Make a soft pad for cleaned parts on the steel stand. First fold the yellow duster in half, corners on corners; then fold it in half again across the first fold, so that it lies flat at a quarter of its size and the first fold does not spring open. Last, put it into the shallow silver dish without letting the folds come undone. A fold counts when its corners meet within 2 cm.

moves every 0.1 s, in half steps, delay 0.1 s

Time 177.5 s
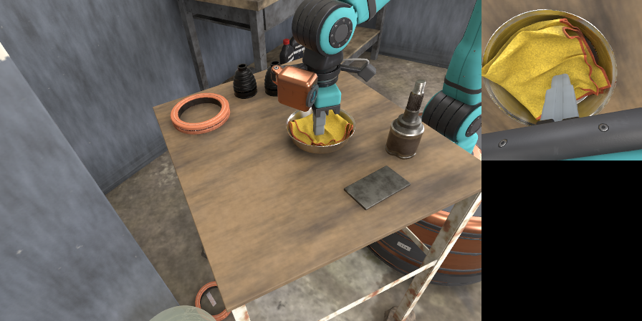C543 R527614386500600500509500400000

hold
hold
R502500504
R503500507
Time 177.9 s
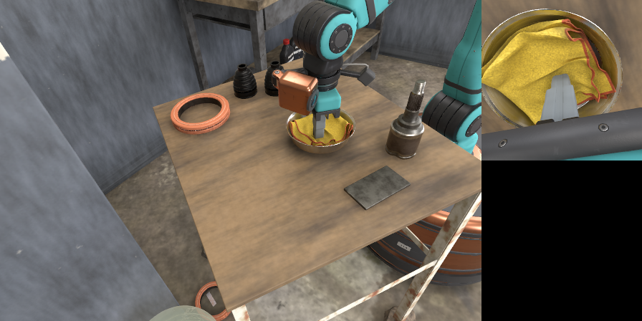C543 R527616386500600500509500400000

R505500511
R505500511
R506500512
R505500511
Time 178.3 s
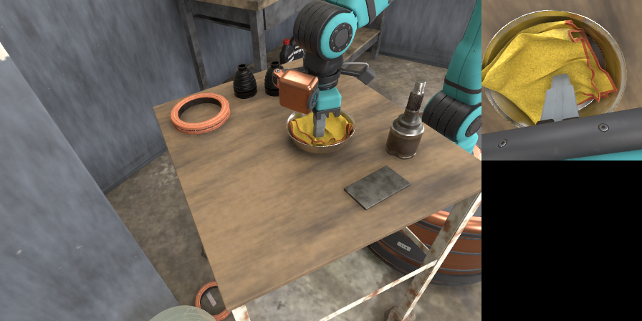C543 R528616387500600499510499400000

hold
R503498507
R502492504
R503482502
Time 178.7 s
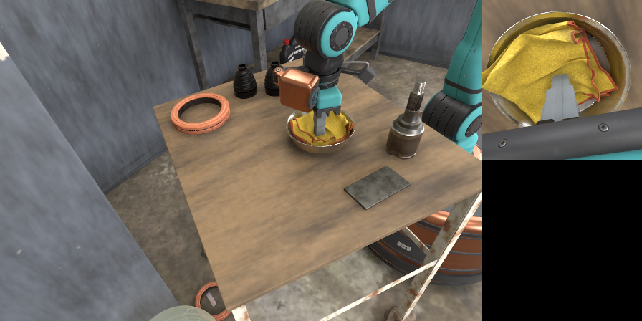C543 R528616388500600499510499400000

R502466501
R501452498500500500510
R501442491500504500500
R500440480500508500524
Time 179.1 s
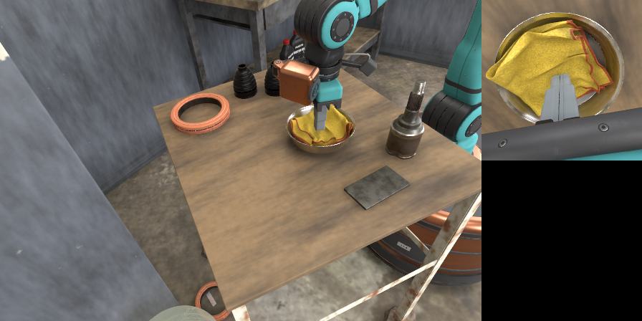C543 R528610388500600499509499400010

R496448460500514500500
R493462444500520500512
R492478433500524500500
R494490432500524500500
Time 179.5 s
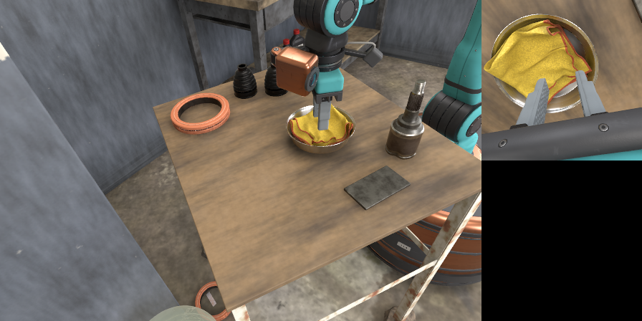C543 R527604382500600500501500400036

R496496450
R498498472500510500500
hold
hold
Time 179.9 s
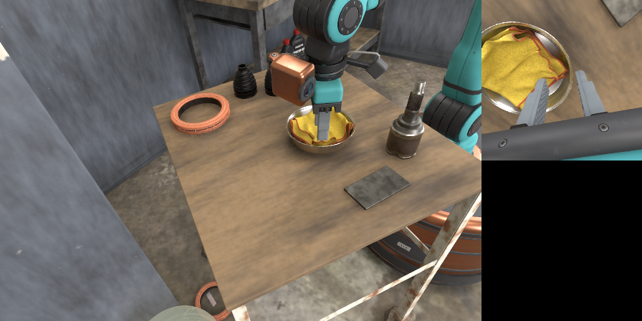C543 R526603374500600500492500400036

hold
hold
R499506522500504500475
R495514541500510500464
R492524553500514500500
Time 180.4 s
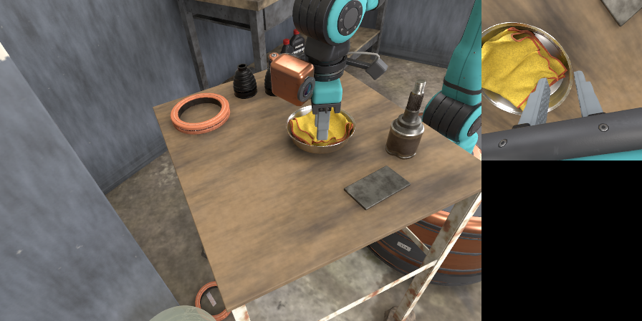C543 R526604375500600500491500400022

R491530550500514500500
R494536540500512500500
R497540528500510500500
R499534512
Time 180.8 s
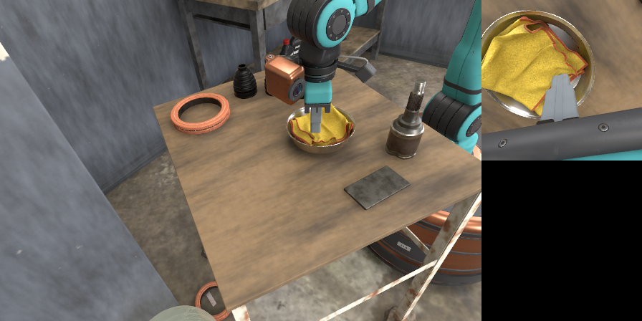C543 R525609382500600500484500401000

R502528501
R504518491
R505510486
R507504483
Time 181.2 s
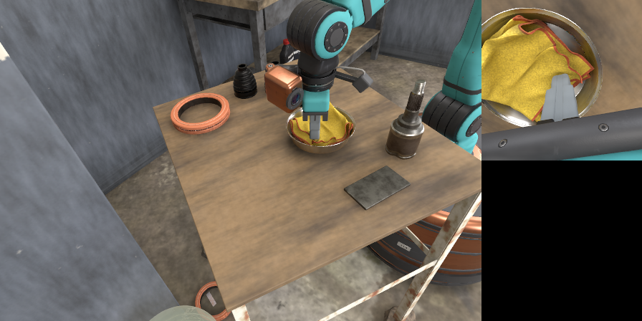C543 R525614382500600500482500402000

R507500483
R506502485
R505504486
R504508491
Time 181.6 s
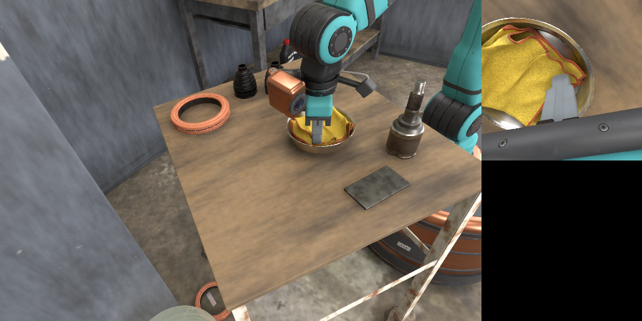C543 R525615380500600500482500402000

R503510495
hold
hold
R502502501
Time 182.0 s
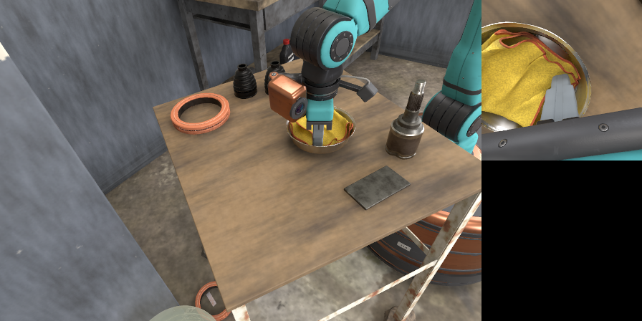C543 R526616379500600500482500402000

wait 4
R502500501
R502494501
R502484501500500500510
R502470501500498500507
R502458501500496500510
R502450497500492500500
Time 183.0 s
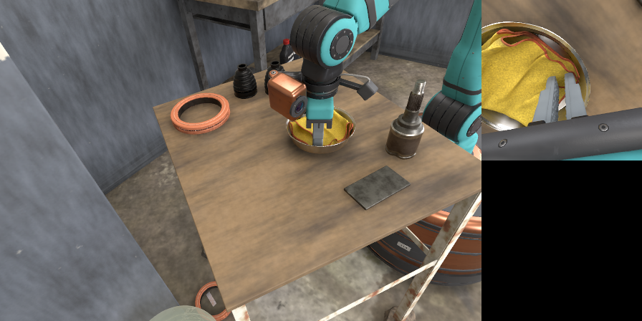C543 R526614379500600500482500402009

R503446490500488500528
R504450481500486500500
R503456475499486502500
R504472481500488500500
